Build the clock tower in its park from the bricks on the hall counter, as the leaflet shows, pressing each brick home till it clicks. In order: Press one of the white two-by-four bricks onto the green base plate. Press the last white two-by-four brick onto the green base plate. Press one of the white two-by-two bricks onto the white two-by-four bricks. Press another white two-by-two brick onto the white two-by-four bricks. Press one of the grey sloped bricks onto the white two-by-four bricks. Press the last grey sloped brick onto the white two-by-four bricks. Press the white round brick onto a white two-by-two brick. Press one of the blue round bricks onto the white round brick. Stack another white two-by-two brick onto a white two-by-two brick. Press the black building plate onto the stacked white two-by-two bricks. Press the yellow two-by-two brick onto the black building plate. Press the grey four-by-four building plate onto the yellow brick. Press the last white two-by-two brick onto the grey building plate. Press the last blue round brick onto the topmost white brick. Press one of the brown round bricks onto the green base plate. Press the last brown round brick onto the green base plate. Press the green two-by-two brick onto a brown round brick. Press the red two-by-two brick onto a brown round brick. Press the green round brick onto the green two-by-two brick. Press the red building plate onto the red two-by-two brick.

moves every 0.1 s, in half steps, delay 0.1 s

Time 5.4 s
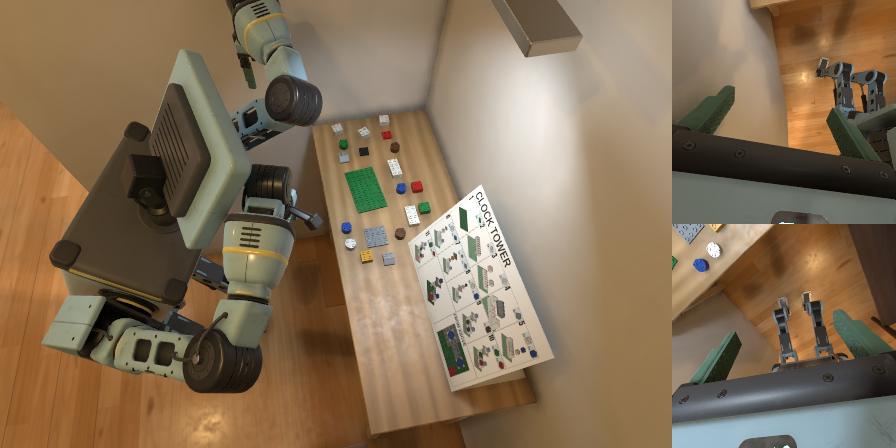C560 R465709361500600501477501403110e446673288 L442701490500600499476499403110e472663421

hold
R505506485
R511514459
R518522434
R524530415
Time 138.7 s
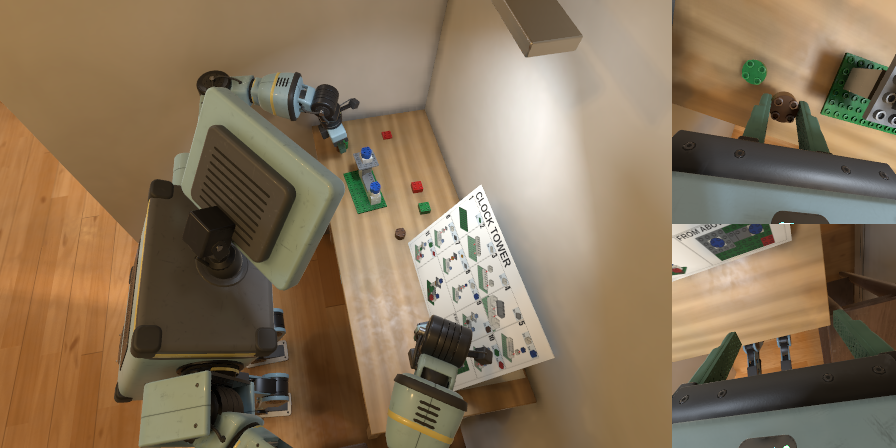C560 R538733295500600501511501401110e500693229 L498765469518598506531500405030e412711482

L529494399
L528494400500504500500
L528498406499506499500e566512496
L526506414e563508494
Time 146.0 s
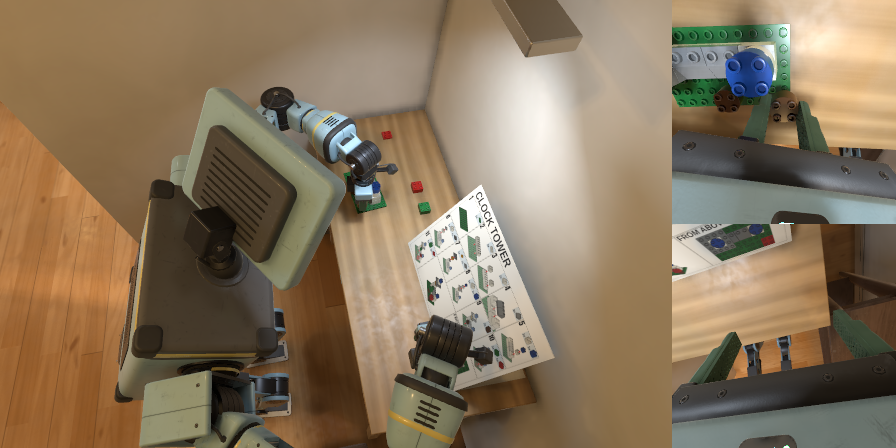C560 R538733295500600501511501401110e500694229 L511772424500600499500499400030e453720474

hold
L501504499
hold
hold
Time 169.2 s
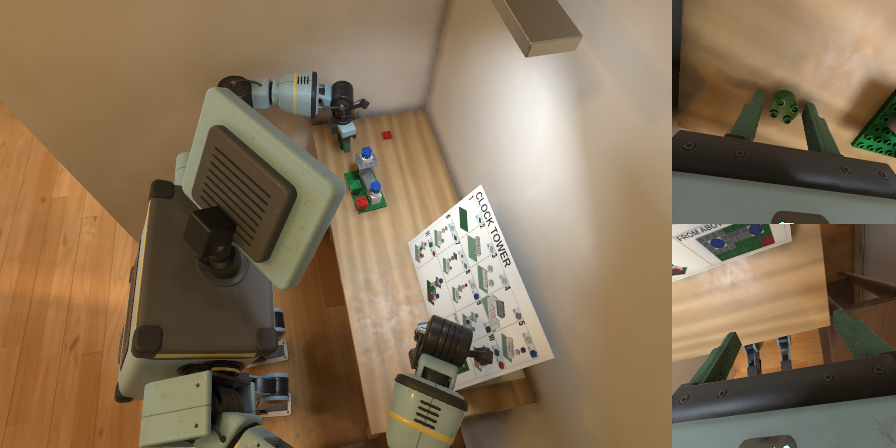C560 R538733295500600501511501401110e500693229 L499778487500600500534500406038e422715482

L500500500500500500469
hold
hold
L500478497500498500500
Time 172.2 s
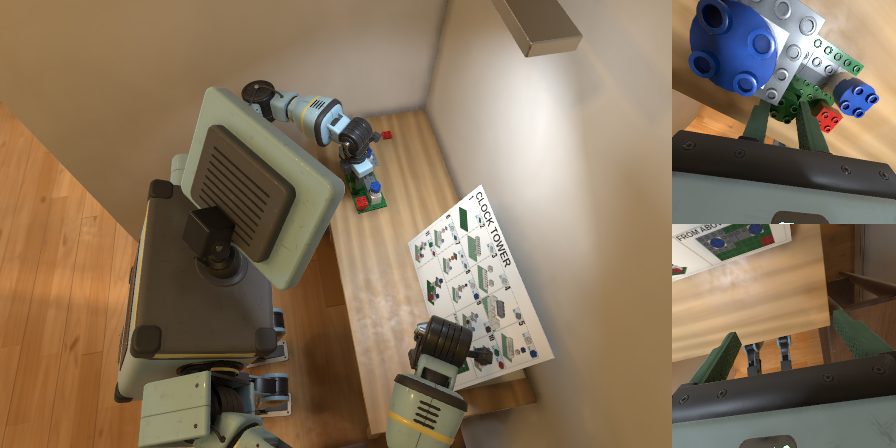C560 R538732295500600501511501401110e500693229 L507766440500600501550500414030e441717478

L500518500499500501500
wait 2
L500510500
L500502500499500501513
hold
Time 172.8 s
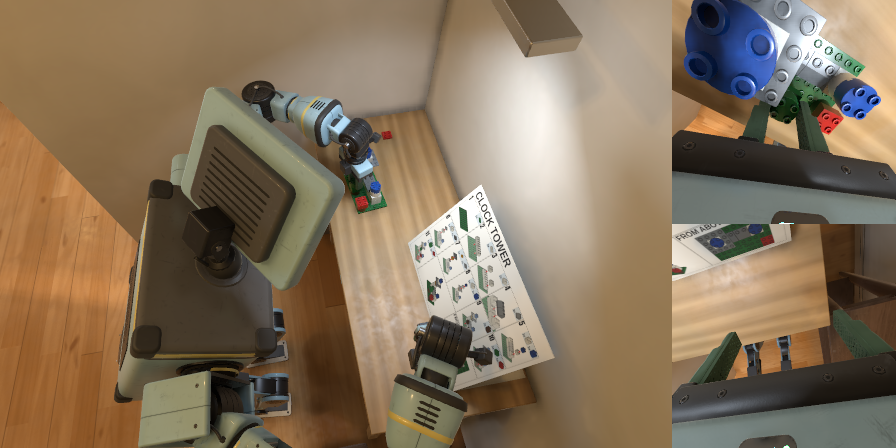C560 R538733295500600501511501401110e500693229 L507767440500600500550500414036e441718478

hold
hold
L499494499
L500476500
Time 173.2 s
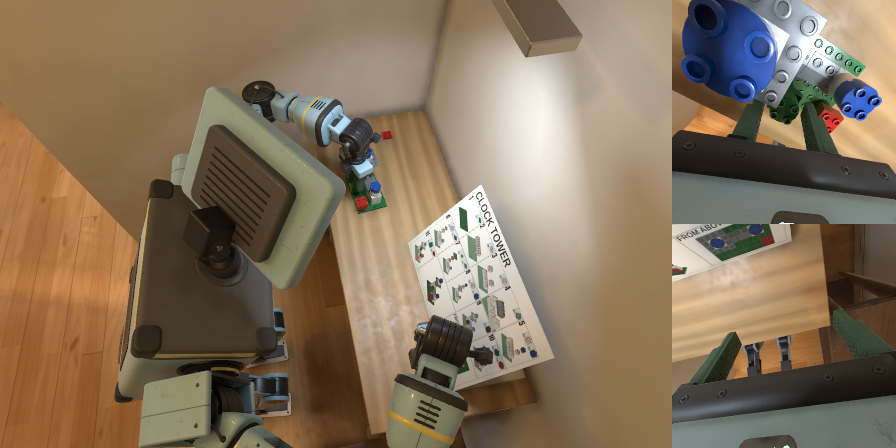C560 R538732295500600501511501401110e500693229 L507767439500600500550500414043e441718478

L500456500500498500503
L500434500500486500500
L500416500500474500500
L501410501500468500500e514470497
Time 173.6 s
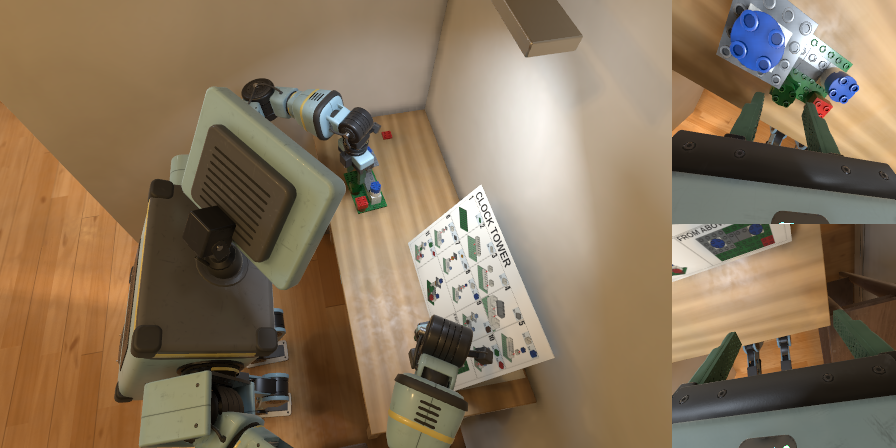C560 R538733295500600501511500401110e500693229 L507753440500600500559500419046e442715478

L504412507500466500500
L516432529500466500500
L527460553499466501500
L535498565499466501500
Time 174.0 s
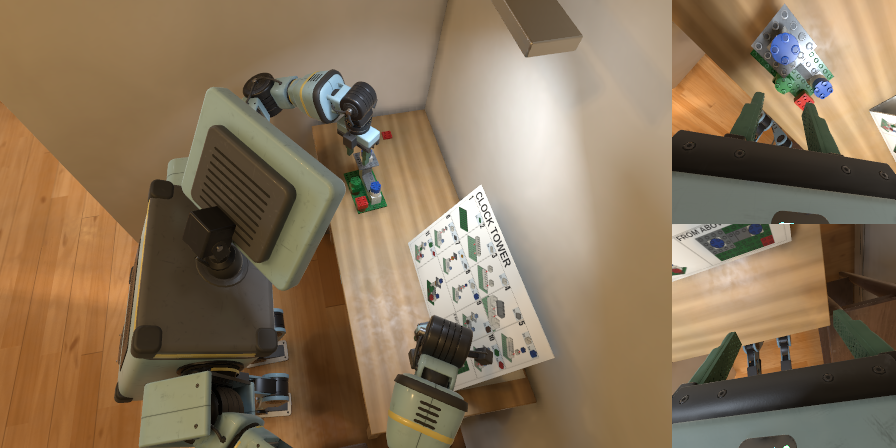C560 R538733295500600501511501401110e500693229 L510738446500600500578500437046e445710477

L536530570500468500500
L536546572503468500500
L539550572503466500500
L538550571501466499500
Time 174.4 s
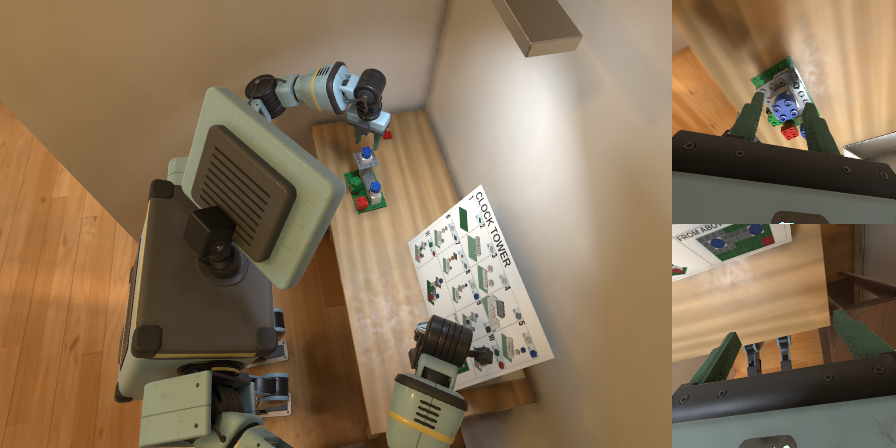C560 R538732295500600501511500401110e500693229 L518746461499600500591501459046e446712477

L538550571501466499500
L538550571501466499500
L538550571501466499500
L538550571501468499500
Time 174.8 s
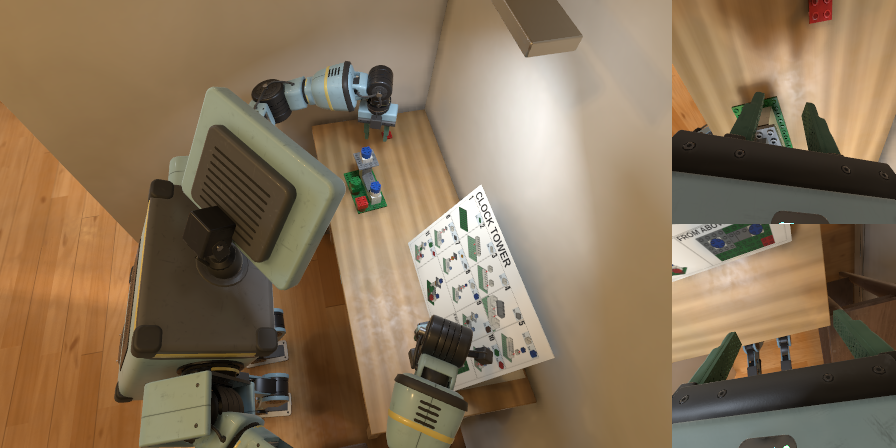C560 R538733295500600501511500401110e500693229 L526757477499600499599500485046e451715475

L538550571501468499500
L536548570501468499500
L535546565501470499500
L530538553501476499500
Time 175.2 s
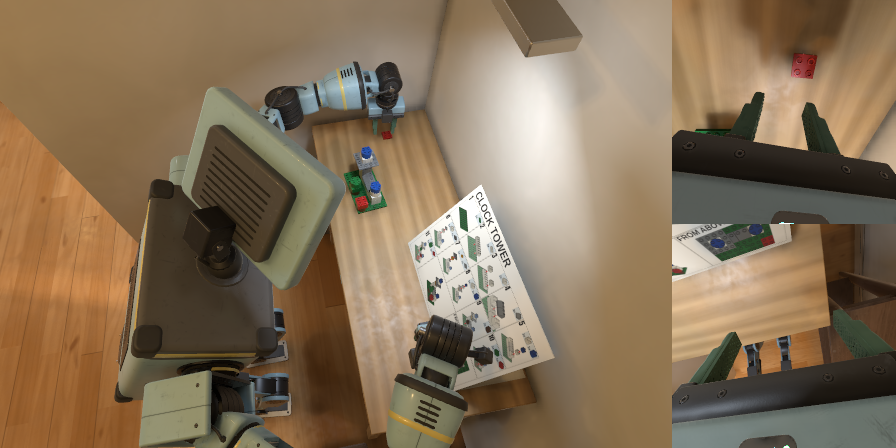C560 R538733295500600500511500401110e500693229 L534767492500600499600500509046e461718470

L522528540503482500500
L512514522
L504504507
hold
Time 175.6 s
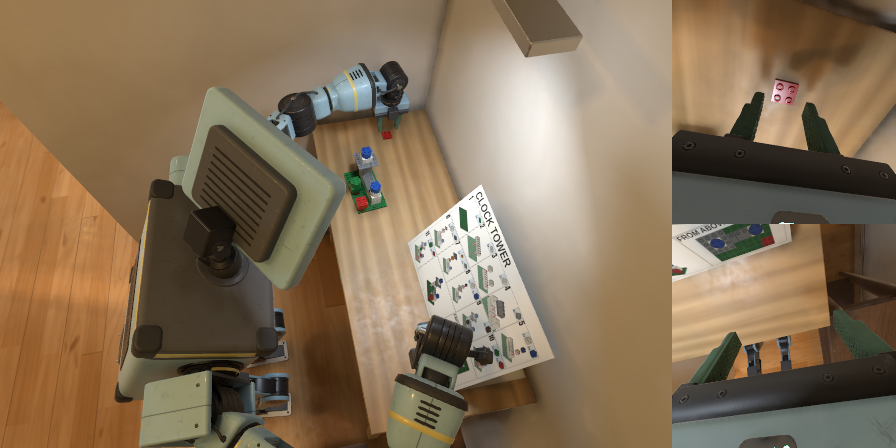C560 R538733295500600501511500401110e500693229 L537771497500600499598501517046e467718466

hold
L500520500
L499536501
L499540501
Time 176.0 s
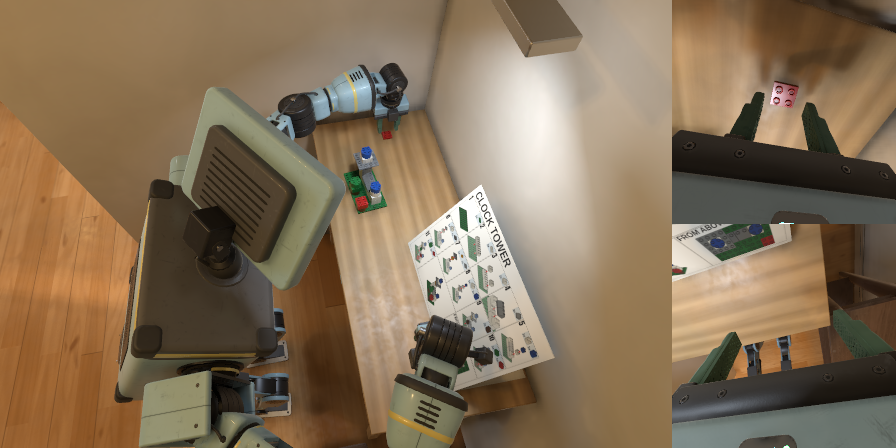C560 R538733295500600501511501401110e500693229 L537775497500600500599500517046e467720466

L500534500
L501520499
L501506499
hold
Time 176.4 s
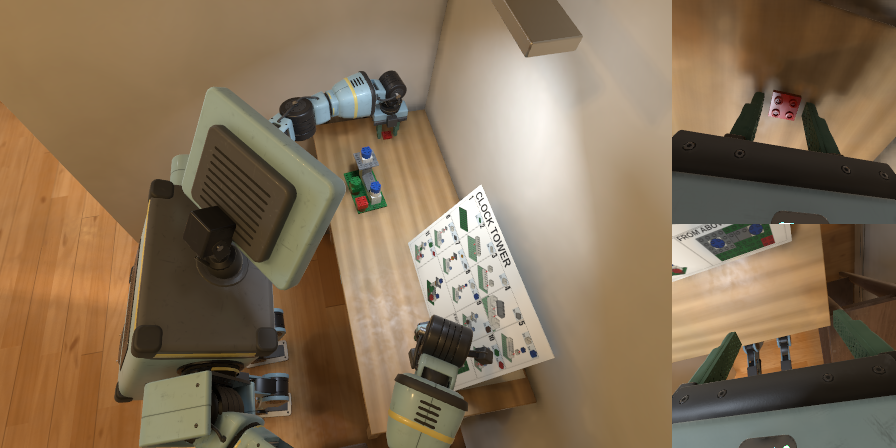C560 R538733295500600501511500401110e500693229 L537780497500600500599500517046e467722465

L500500500500500500460
L500500500500500500460
L500500500500500500463
hold
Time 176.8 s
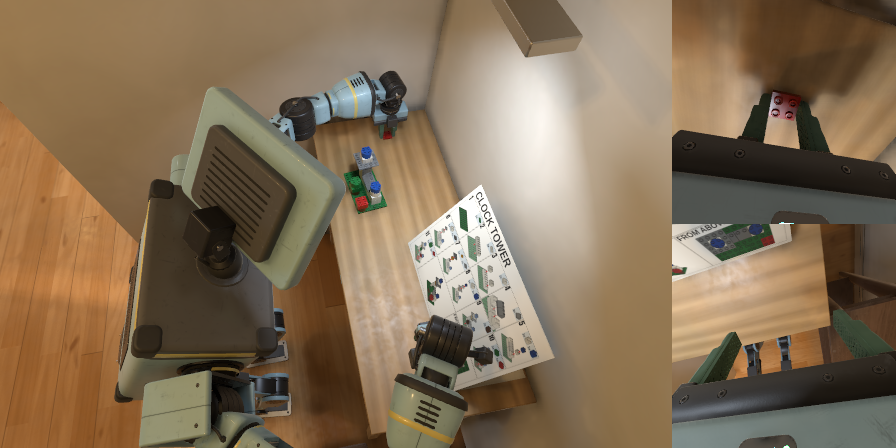C560 R538733295500600501511501401110e500693229 L537780497500600500599500517031e467722465

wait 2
L500478497500504500500
L503458491500508500500
L509456464500518500500
L514466436500530500500
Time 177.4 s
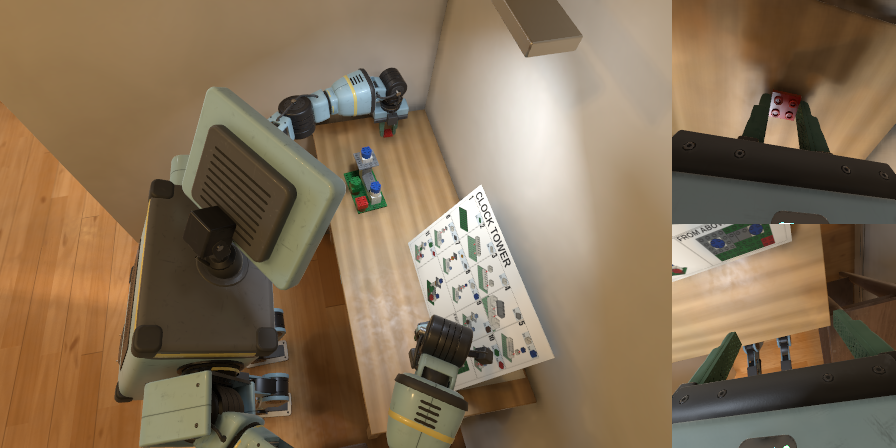C560 R538733295500600501511500401110e500693229 L538774495500600500599500512031e466720466

L517474423500534500500e493488507
L520478420500534500500
L517478420499534501500
L519478419499536501500
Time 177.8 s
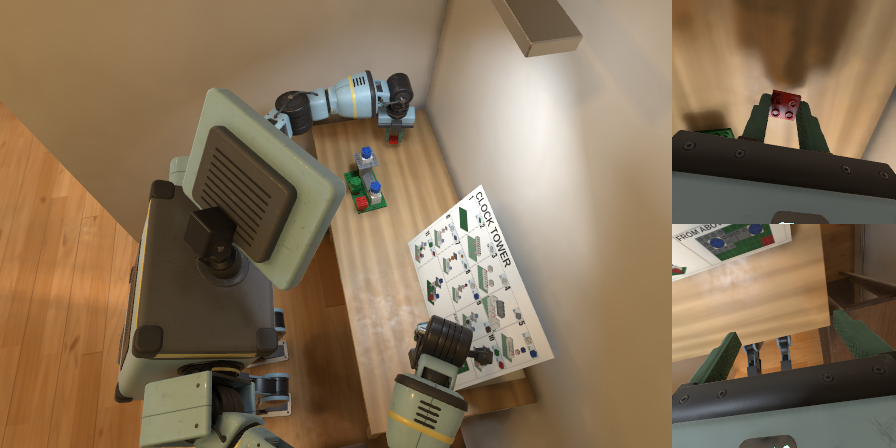C560 R538733295500600501511500401110e500694229 L542768479500600501599500487031e466718467

L517482420500536500500
L513480419500534500500
L502478419499534501500
L490478420499536501500
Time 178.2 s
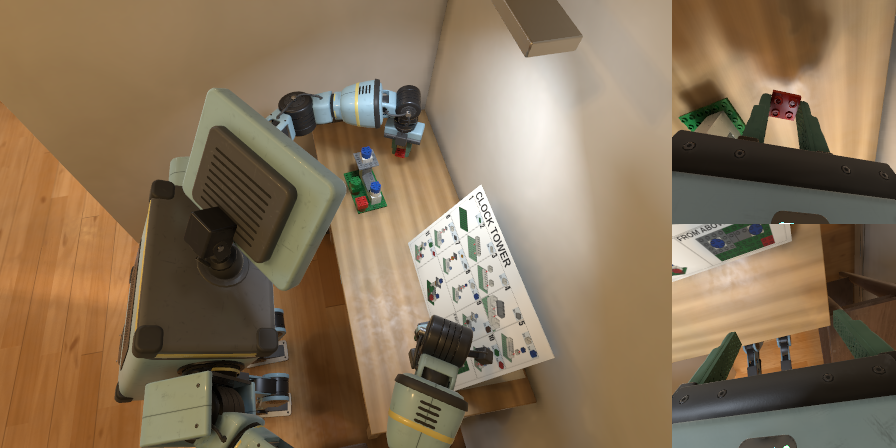C560 R538733295500600501511500401110e500694229 L545763461500600501592500461031e468717465

L474478426500534500500
L458478433499534499500
L446478441497534500500
L437480447499534501500
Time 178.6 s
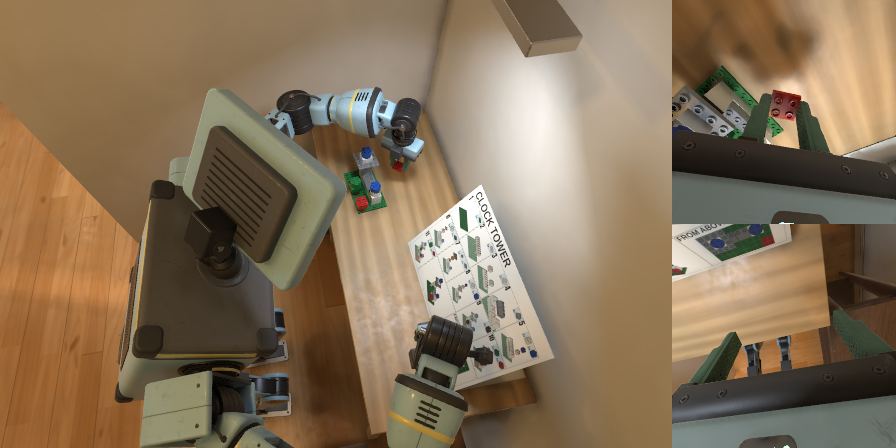C560 R538733295500600501511501401110e500694229 L538758445501600501578500437031e464716468

L435482450500534503500
L435482450500534503500
L435482450499536501500
L435486453499536501500
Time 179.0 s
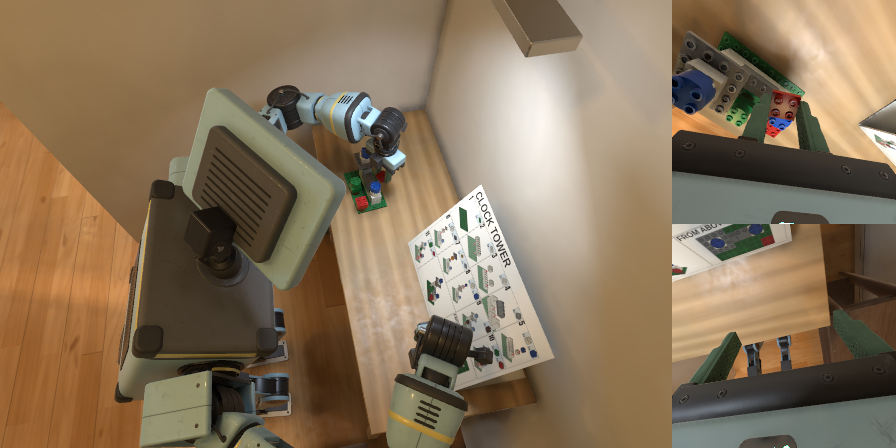C560 R538733295500600501511501401110e500694229 L524754434500600501558500419031e458715472

L439506457499534501500e479496511
L448526459499532501500
L470544477499528501500
L490552493499524501500
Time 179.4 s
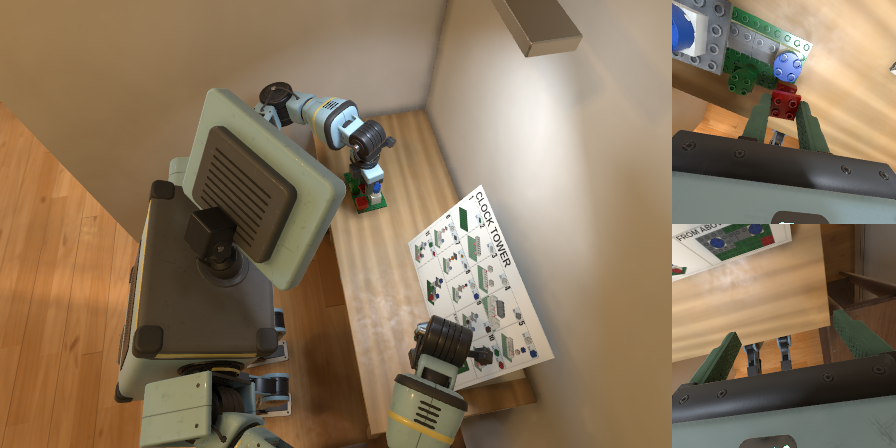C560 R538733295500600501511501401110e500694229 L512757424500600500536500407031e454716474

L500546500500516500500
L500532500500508500500
L500516500
hold
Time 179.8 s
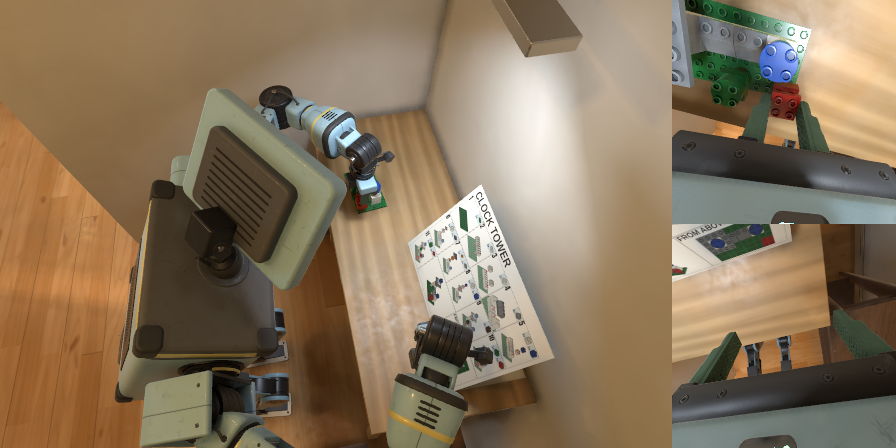C560 R538733295500600501511501401110e500694229 L511765424500600500526500403031e453719474

L500500500
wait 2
L501502501
L501506501
L500510500
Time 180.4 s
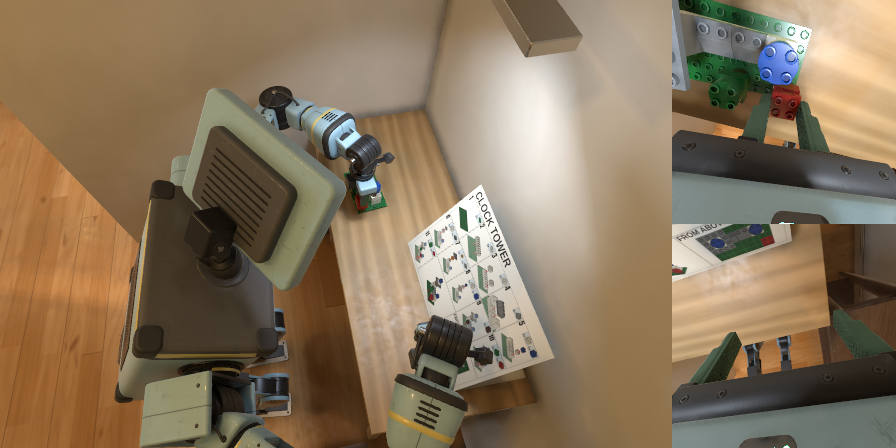C560 R538733295500600501511501401110e500694229 L511766424500600500526500403031e453719474

L500510500
L500510500
L500512500
L500518500
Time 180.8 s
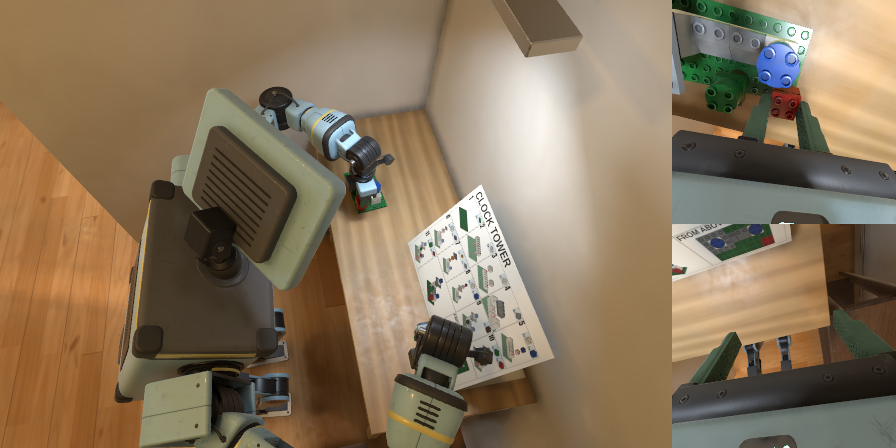C560 R538732295500600501511501401110e500694229 L511768424500600500526500403031e453720474

L500520500
L500518500
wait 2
L500510500
L500502500500500500512
hold
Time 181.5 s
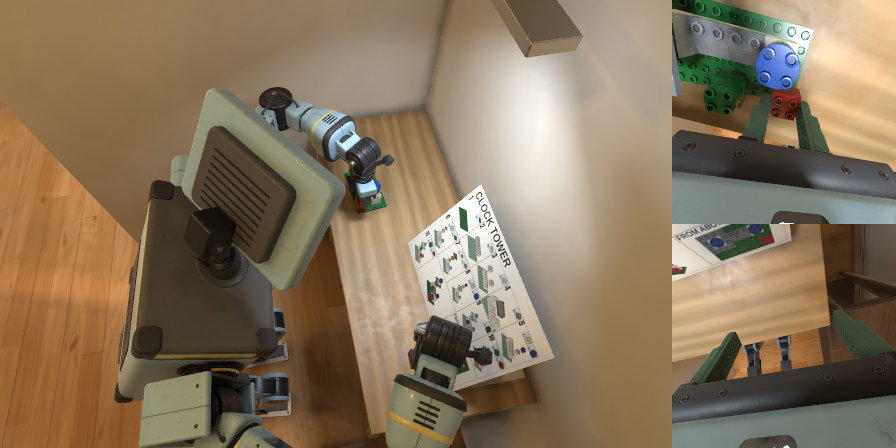C560 R538733295500600501511501401110e500694229 L511768424500600500526500403031e453720474

hold
hold
L500494500
L500474500
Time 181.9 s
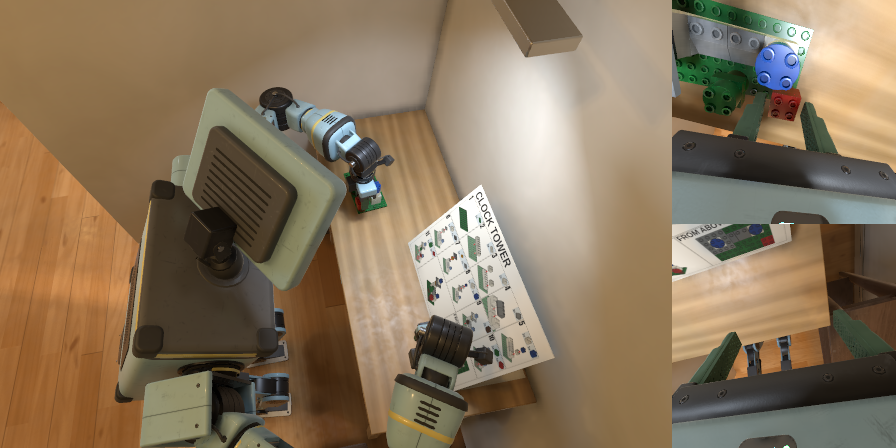C560 R538732295500600501511501401110e500694229 L511768424500600500526500403043e453720474

L496452496500500500537
L478438479
L456432462e503470500
L443434449
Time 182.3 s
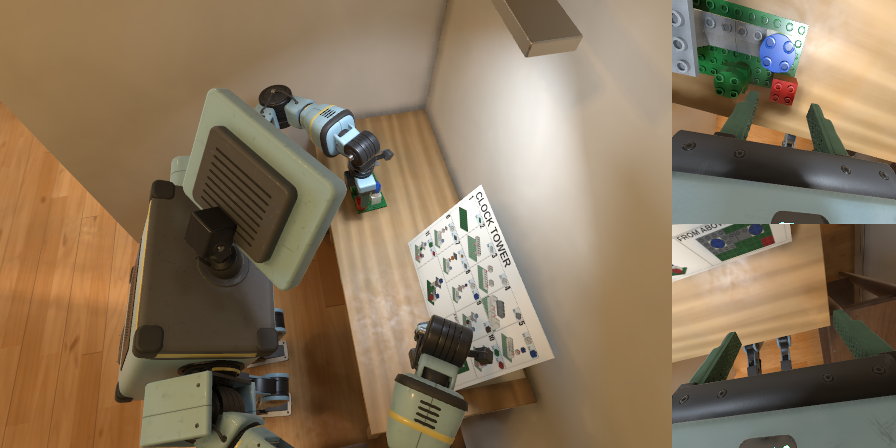C560 R538733295500600501511500401110e500694229 L508757421500600500526500403072e453715474

L437446447
L446472455
L462494467
L481504482
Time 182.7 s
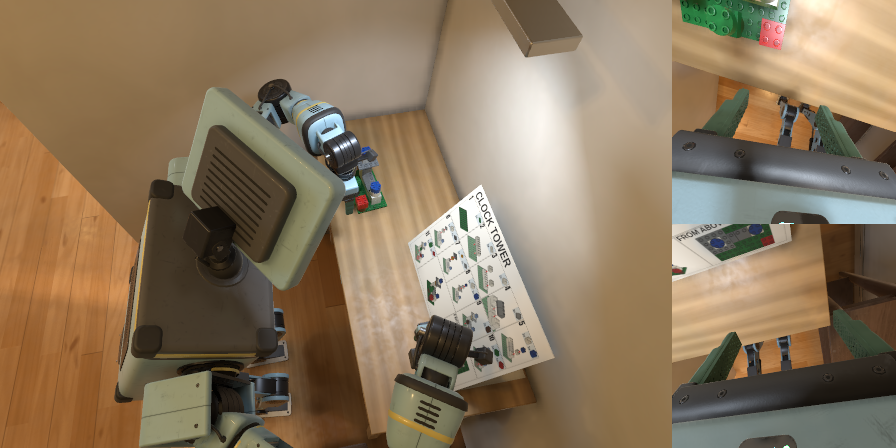C560 R538733295500600501511501401110e500693229 L496748411501600501526500403080e455713473

hold
L499500499499500501500
hold
hold
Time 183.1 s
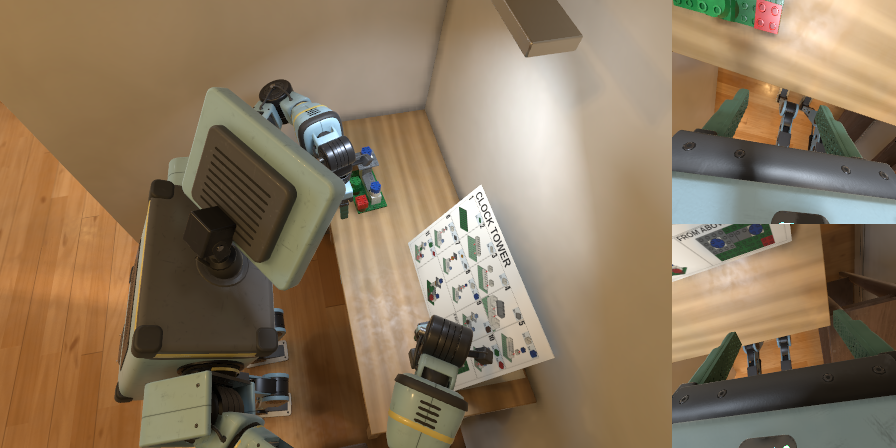C560 R538733295500600501511500401110e500693229 L494748409500600500526500403080e455713473

hold
hold
hold
hold
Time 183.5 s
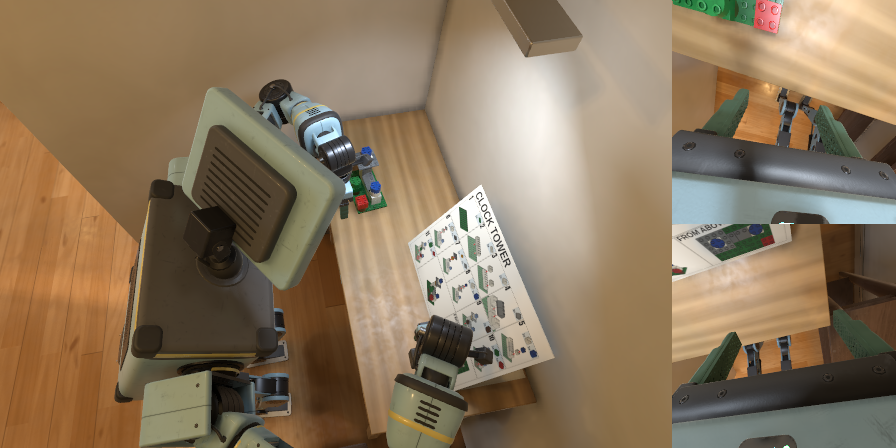C560 R538733295500600501511500401110e500693229 L494748409500600500526500403080e455713473

hold
hold
hold
hold
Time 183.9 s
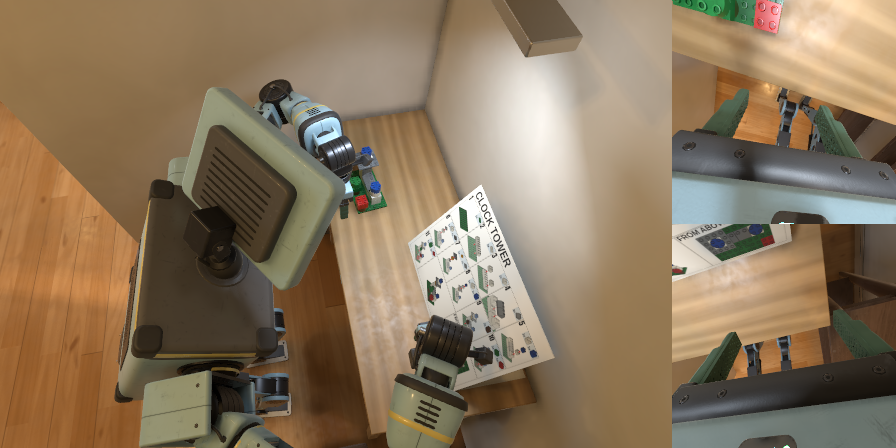C560 R538733295500600501511501401110e500693229 L494748409500600500526500403080e455713473

done
